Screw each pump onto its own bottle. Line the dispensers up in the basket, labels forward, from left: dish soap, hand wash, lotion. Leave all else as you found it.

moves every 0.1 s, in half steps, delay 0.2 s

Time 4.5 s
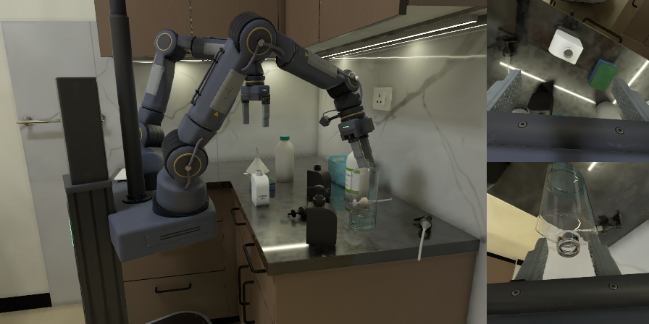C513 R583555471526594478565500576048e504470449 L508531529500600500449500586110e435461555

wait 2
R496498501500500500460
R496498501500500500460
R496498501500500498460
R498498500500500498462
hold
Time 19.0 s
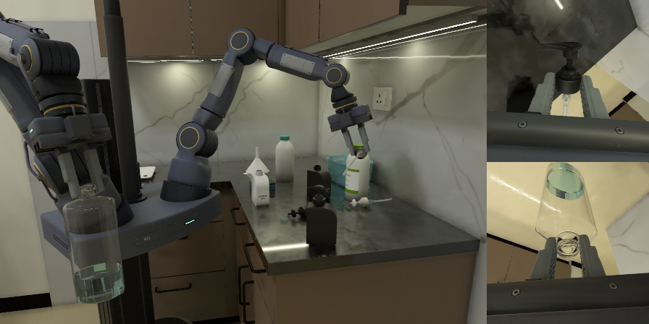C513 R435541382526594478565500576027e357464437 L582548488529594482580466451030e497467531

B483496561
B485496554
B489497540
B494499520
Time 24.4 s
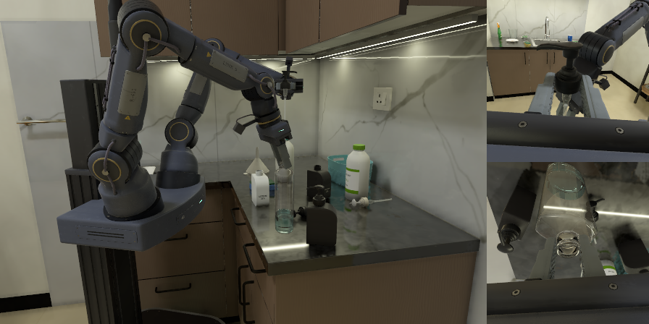C513 R527555474531594512464500593027e448468427 L531499508484500401401500516030e470466579

L497498500
R498500499
R498500499500500500539
hold
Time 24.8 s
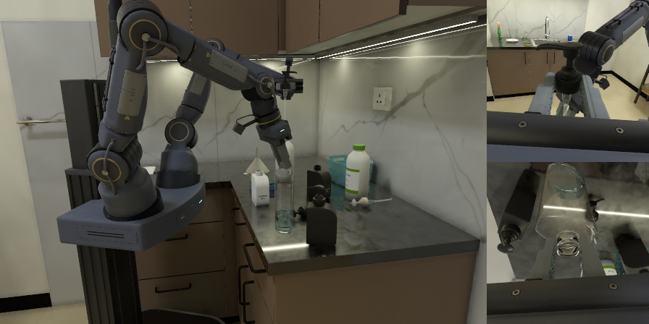C513 R527555474532594513464500593027e448468427 L531499508484500401401500516030e470467580

hold
hold
hold
hold
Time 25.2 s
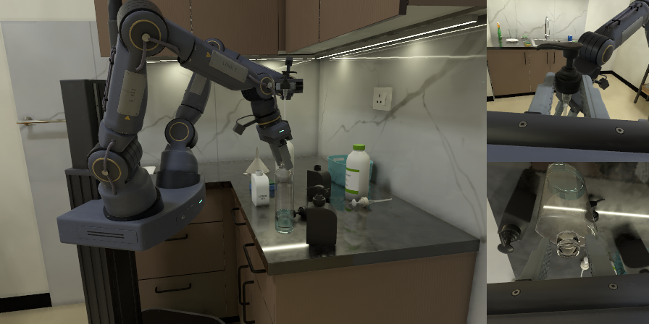C513 R527555474532594513464499593055e448468427 L531499508484500401401500516030e470467580

hold
hold
R494488498 L495498484
R488470496 L490496453
R479450492500504500500 L485492422
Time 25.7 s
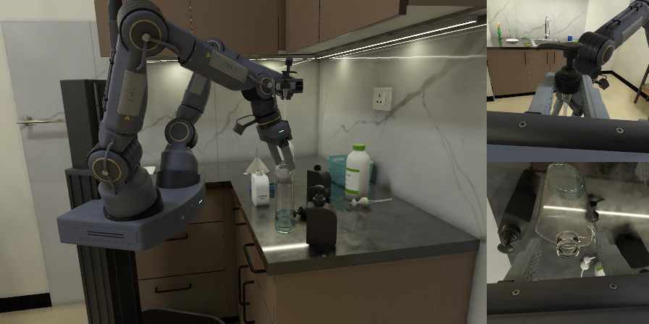C513 R527555474532594512464500593066e448468427 L531499508484500401401500516030e470466579

R467438491500508503500 L482490403
R443440493500526507500 L480490394501502498500
R415456495498554513500 L480492392
R402470498498568516500 L482498405
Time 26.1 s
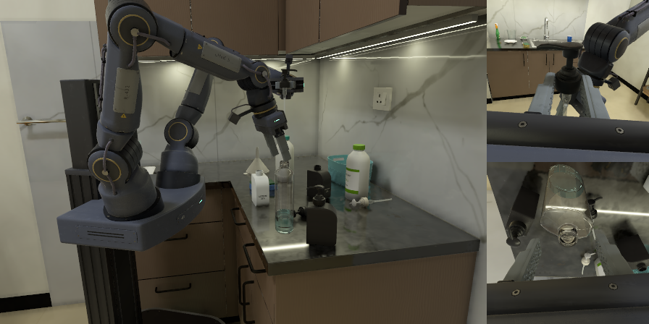C513 R522544472531594511469499595066e438464427 L528498491484500401401500516030e472466576

R411478500498562513500 L486508431502500501500
R438486500497544510500 L494512461
R471494499498520506500 L498506486500500500500
R493498500499506502500 L498502499
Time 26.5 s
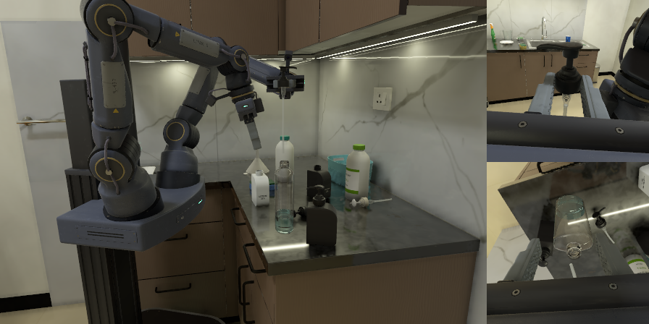C513 R504538472524597498511499599066e428461429 L525498474482501402402500518030e476467572

hold
hold
hold
R468502489495472504483 L499502509503498500500
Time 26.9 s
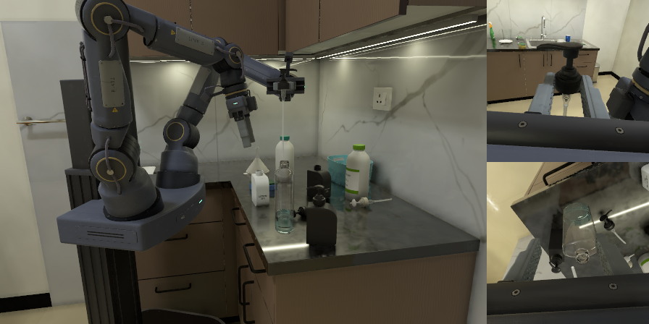C513 R502538472522597496516500599066e428461429 L525499473483501402402500517030e476467572

R436504476488444506500 L499508514506498499500
R410504464484420508500 L498516516506498499500
R404506465483410510500 L497524510504498498500
R417506482483406510500 L499532504
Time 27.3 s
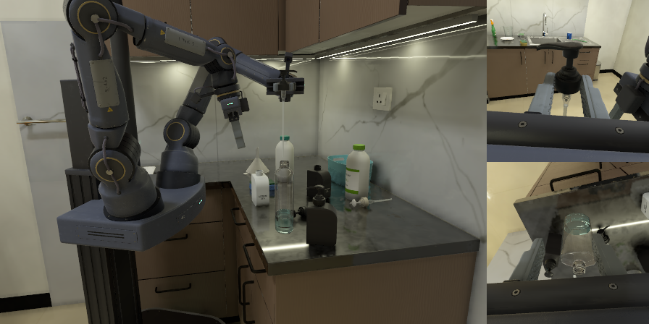C513 R491539468520598497482507598049e417461427 L526501476484504401401500516030e475467572

R434504502482402512500 L500538500
R463502527485402511500 L499552494
R487502545485402511500 L497566493
R520500551487402511500 L496574492
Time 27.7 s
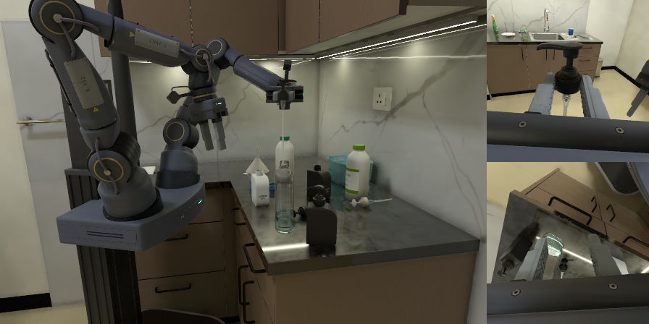C513 R478540466516599497430513570049e406462427 L526507476484504401401500516030e477467572

R548496547489400509500 L497574493
R563494533490400510500 L497576493
R569492518491400509500 L496576495
R578492505493402507500 L495574496
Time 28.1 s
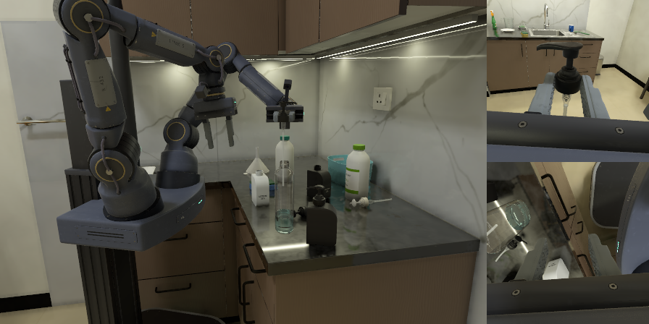C513 R486539476509600498400509497049e423461428 L526525474484504401401500516030e487473570

R590490496494400505500 L497574498
R596490490495402506500e596532493 L497568498
R603488488497400508500 L497564498
R604492486497400508500 L498548499
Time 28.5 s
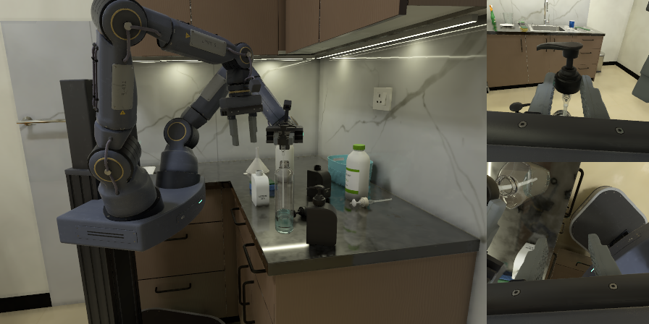C513 R504538476505600499426503433049e441465428 L525540473484504401401500516030e496480568

R595498488498406506500 L497528500
R567516492500432503500 L497512500
R537532497500466500500
R513542499498488499500
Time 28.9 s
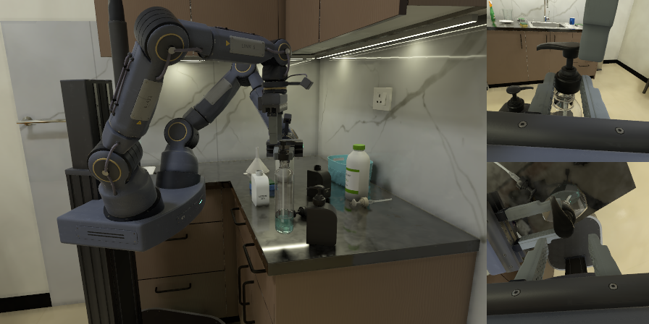C513 R522537474500600500476500403049e457472428 L525547473484504401401500516030e500484568

R503544500
R498540499
R497530500501500498500
R497516500
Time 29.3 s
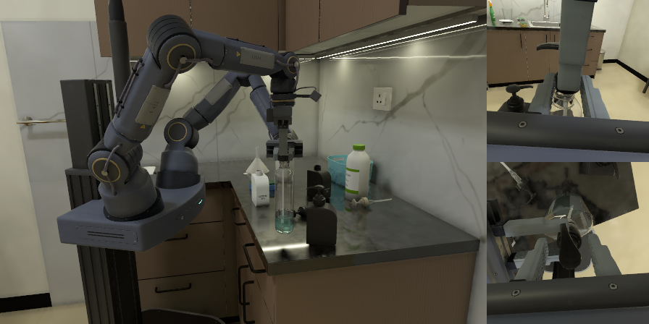C513 R526546474500600499485499401049e463477428 L525547473484504401401500516030e501484567

hold
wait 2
R496498499500500500460
R497498500500500500460
R498498499500500500460
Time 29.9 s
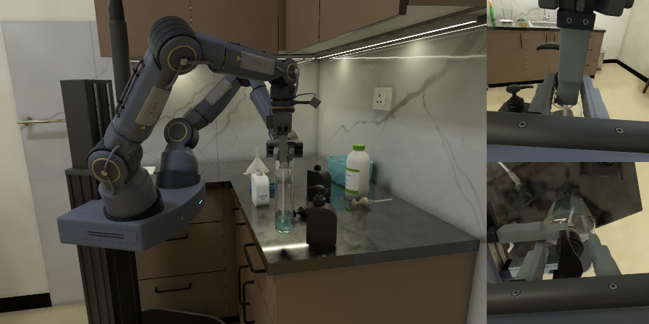C513 R525549474500600500485500401049e464477427 L525547473484504401401500516030e501484567

R498500499500500500460
R499498502500500500468
hold
hold
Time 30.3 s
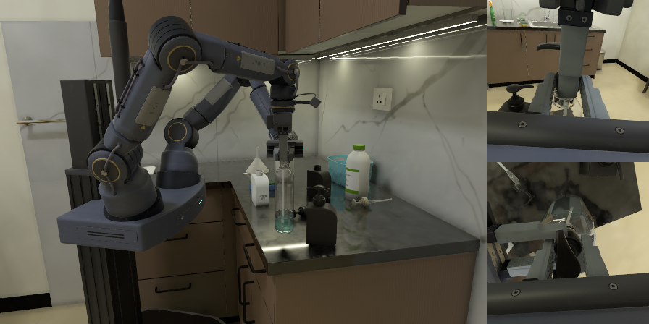C513 R525549473500600500485500401031e464477427 L526548473485505401401500516030e501484568

R497500500
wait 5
L497498498500500500540
L497498498500500500540
L497498498500500500540
L497498498500500500540
L497498498500500500540
L498498499500500500540
L498498499500500500540
L497498498500500500540
L497498498500500500540
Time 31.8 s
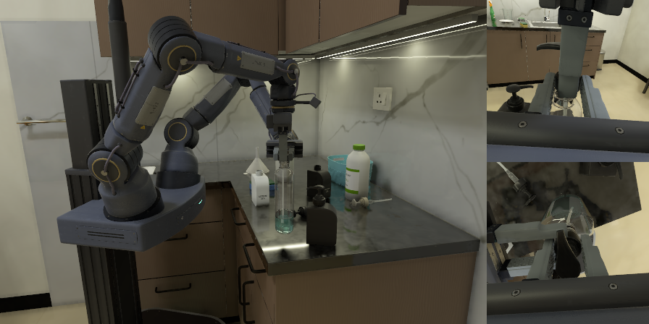C513 R525549473500600499485499401031e464477427 L526547473484504401401500516031e501484568

R497498500 L497500500500500500529
hold
hold
L498506499501498498500
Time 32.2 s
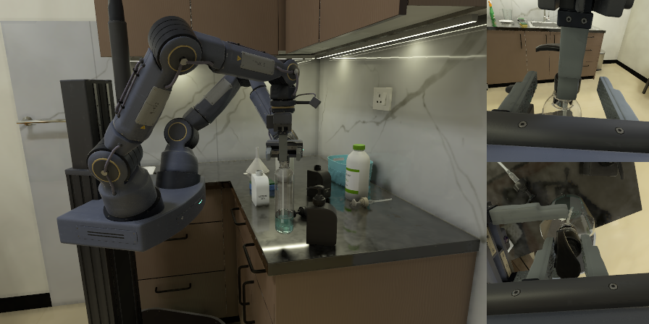C513 R525549474500600499485499401031e464477427 L525547473484504401401500516075e501484567

L498520496503498500500
L496536495503496500500
L497546493503494500500
L497550493503494500500
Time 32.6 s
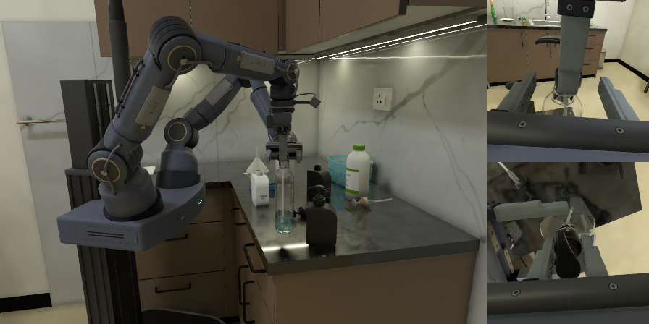C513 R525549474500600499485499401031e464477427 L525551472486505401401500514075e502486567

L497552493503494500500
L497554493503494500500
L497552493503494500500
L497546493503494500500
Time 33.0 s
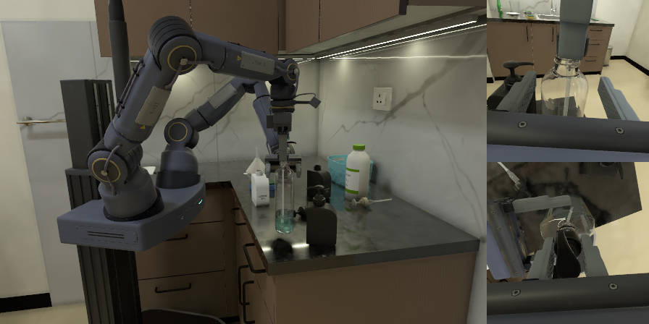C513 R525549474500600499485499401031e464477427 L525562471490507401400500510075e508492566

L496538495503494500500
L496524495
L498510499
hold
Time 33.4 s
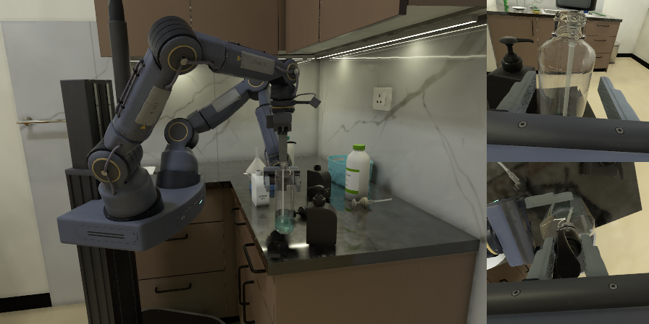C513 R525549474500600499485499401031e464477427 L525570470494509401400500506075e512498564

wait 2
L498500499502500501473
hold
L497498500500500500500
L497498500
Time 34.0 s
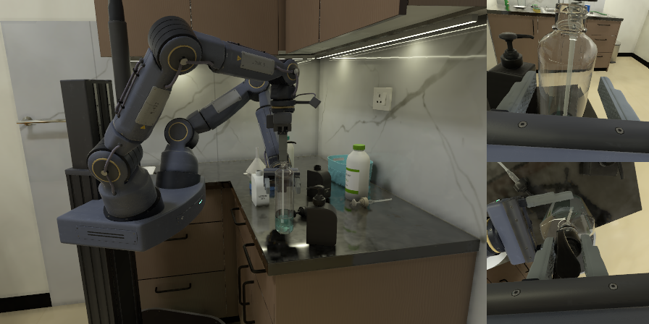C513 R525549474500600499485499401031e464477427 L525571470494509401400500506075e512498564

hold
hold
hold
hold
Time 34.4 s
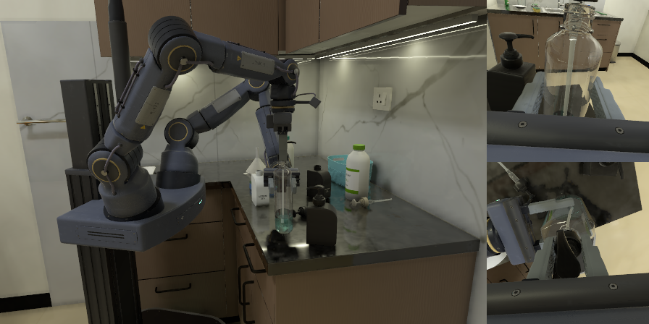C513 R525549474500600499485499401031e464477427 L525571470494509401400500506052e512498564

R498502499 L498500499500500500494
R498508499
R498512499
R497510500
R497512500
hold
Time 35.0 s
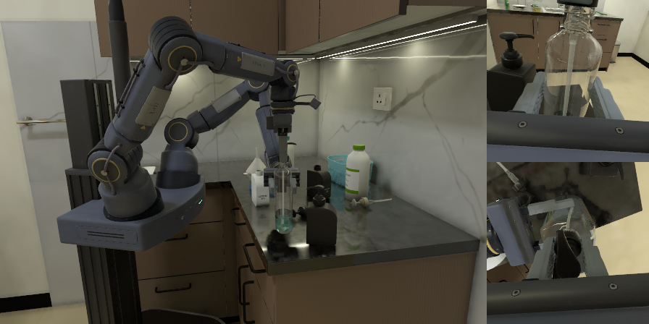C513 R525550474500600499485499401031e464477427 L525571470494509401400500506051e512498564

hold
R506508502
R509504501
R496502499
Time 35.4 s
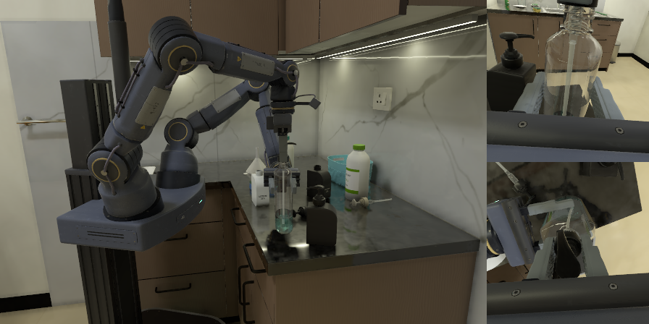C513 R526550474500600499485499401031e465478427 L525571470494509401400500506051e512498564

R477502498 L493498500
R490502497
R513502499
R506500499
